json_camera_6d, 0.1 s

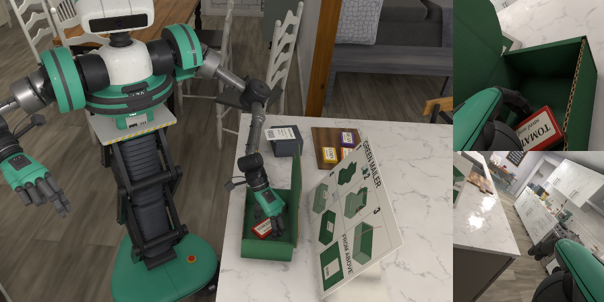R -395 122 866, 27 87 42, 73 10 -68, 96, tips 15 -12 123, 23 106 124, 6 106 125, -10 40 67, -21 39 60. L 129 244 1218, 0 79 61, -64 -47 61, 62, tips 15 -9 124, 24 -85 125, 6 -86 125, -10 -40 65, -21 -39 59. Base. Camera 961, 0 -79 -62
{"right": {"position": [-0.395, 0.122, 0.866], "rotation": [0.632, -0.487, 0.603, 0.726, 0.100, -0.680], "gripper": 0.096, "thumb": [0.015, -0.012, 0.123], "index": [0.023, 0.106, 0.124], "middle": [0.006, 0.106, 0.125], "ring": [-0.010, 0.040, 0.067], "little": [-0.021, 0.039, 0.060]}, "left": {"position": [0.129, 0.244, 1.218], "rotation": [-0.771, 0.391, -0.503, -0.637, -0.471, 0.611], "gripper": 0.062, "thumb": [0.015, -0.009, 0.124], "index": [0.024, -0.085, 0.125], "middle": [0.006, -0.086, 0.125], "ring": [-0.010, -0.040, 0.065], "little": [-0.021, -0.039, 0.059]}, "base": [0.000, 0.000, 0.000]}

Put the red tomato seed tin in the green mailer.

{"right": {"position": [-0.395, 0.123, 0.866], "rotation": [0.632, -0.487, 0.603, 0.726, 0.101, -0.680], "gripper": 0.096, "thumb": [0.015, -0.012, 0.123], "index": [0.023, 0.106, 0.124], "middle": [0.005, 0.106, 0.125], "ring": [-0.010, 0.040, 0.066], "little": [-0.021, 0.039, 0.061]}, "left": {"position": [0.129, 0.244, 1.217], "rotation": [-0.771, 0.391, -0.502, -0.637, -0.471, 0.611], "gripper": 0.038, "thumb": [0.016, -0.024, 0.123], "index": [0.023, -0.078, 0.125], "middle": [0.006, -0.078, 0.125], "ring": [-0.010, -0.040, 0.062], "little": [-0.020, -0.039, 0.056]}, "base": [0.000, 0.000, 0.000]}
